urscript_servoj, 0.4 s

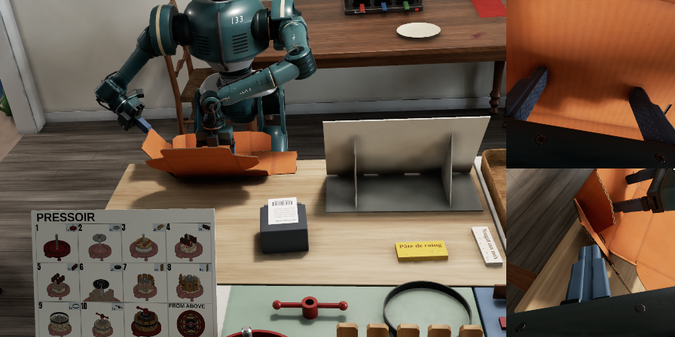R joints -1 46 5 122 88 -75 48, 397 -215 90, 32 73 -60, 23 55 80, 0. L joints 87 14 -103 86 82 -74 75, 476 10 16, 9 0 -100, 0 100 0, 90. Torso joints 323. Base. Camera 2120 410 1021, -84 -15 -52, -11 99 -9
servoj([-0.0210, 0.7979, 0.0951, 2.1360, 1.5286, -1.3027, 0.8306]) # right
rq_move(255) # right
servoj([1.5152, 0.2377, -1.8023, 1.5082, 1.4374, -1.2982, 1.3087]) # left
rq_move(46) # left
set_torso([0.323])
set_base([0.000, 0.000, 0.0000])

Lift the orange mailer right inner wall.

servoj([0.3456, 0.7565, -0.1981, 2.1935, 1.4277, -1.4525, 1.0951]) # right
servoj([1.4963, 0.2344, -1.8144, 1.4997, 1.4305, -1.2835, 1.2926]) # left
rq_move(45) # left
set_base([0.000, 0.000, -0.0004])
